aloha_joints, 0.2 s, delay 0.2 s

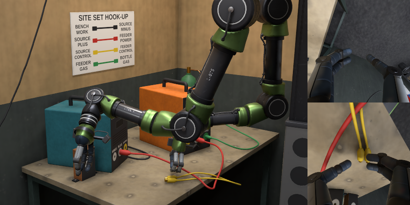R joints -37 -10 97 -37 -78 -81, 401 -51 41, 13 18 -97, -60 79 7, 31, tips 0 -24 130, 12 24 130, -12 24 130. L joints 4 15 88 -50 -103 -88, 545 363 173, 5 17 -98, -28 95 15, 35, tips 0 26 145, 12 -25 146, -12 -26 147. Torso joints 754. Base. Camera -267 1376 712, 46 -86 -24, -88 -47 0
[0.077, 0.254, 1.543, -0.877, -1.802, -1.542, 0.27, 0.000, 0.026, 0.145, 0.012, -0.025, 0.146, -0.012, -0.026, 0.147, -0.639, -0.181, 1.698, -0.643, -1.359, -1.407, 0.25, 0.000, -0.024, 0.130, 0.012, 0.024, 0.130, -0.012, 0.024, 0.130, 0.754, 0.000, 0.000, 0.000]

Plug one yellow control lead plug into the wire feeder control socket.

[0.077, 0.253, 1.544, -0.877, -1.802, -1.542, 0.27, 0.000, 0.026, 0.145, 0.012, -0.025, 0.147, -0.012, -0.025, 0.147, -0.642, -0.123, 1.579, -0.663, -1.388, -1.335, 0.25, 0.000, -0.025, 0.130, 0.012, 0.024, 0.130, -0.012, 0.024, 0.130, 0.754, 0.000, 0.000, 0.000]
